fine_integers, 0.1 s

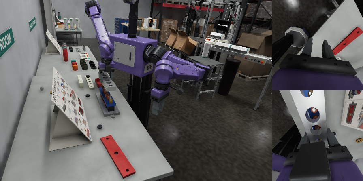R 332 35 178, 0 -1 -100, 87 -50 0, 58. L 402 470 178, 0 0 -100, 100 1 0, 35. Base. Camera 1070 808 635, -73 -52 -44, -61 79 8
33167,3516,17799,27110,15741,-41,5795,40188,47013,17835,22151,22263,-82,3503,0,0,0

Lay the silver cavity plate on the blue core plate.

32888,3848,16188,27122,15769,-18,4804,40137,46923,17903,22149,22261,-74,3503,1,0,-4
